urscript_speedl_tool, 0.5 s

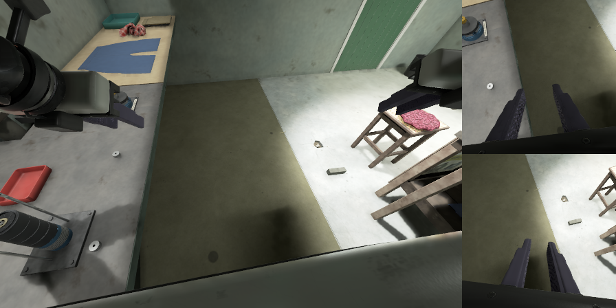R 386 246 332, 14 82 56, 97 1 -26, 28. L -231 246 280, -1 82 57, 100 0 2, 48. Base. Camera 529, 0 79 61, 100 0 0

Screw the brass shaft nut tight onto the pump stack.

speedl(in_tool([0.000, 0.000, 0.000, 0.00, 0.00, 0.00]), a=5) # right
rq_move(199) # right
speedl(in_tool([0.000, 0.000, 0.000, 0.00, 0.00, 0.00]), a=5) # left
rq_move(160) # left
set_base([0.223, 0.000, 0.000])
